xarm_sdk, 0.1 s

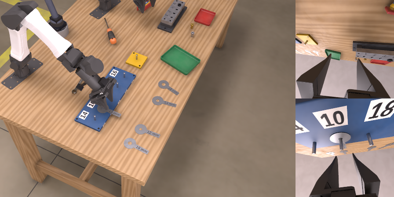R 508 -234 60, 73 13 -67, -20 98 -3, 44. L 322 315 119, 58 -12 -81, 11 99 -6, 75. Camera 1084 -881 1238, -31 52 -80, 82 57 5
right.set_servo_cartesian([508.1, -234.0, 59.6, -177.4, 47.8, -166.6])
right.set_gripper_position(499)
left.set_servo_cartesian([321.8, 314.7, 118.9, -175.7, 36.1, 176.0])
left.set_gripper_position(850)

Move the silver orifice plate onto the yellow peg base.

right.set_servo_cartesian([517.5, -231.8, 47.1, -178.6, 46.8, -167.7])
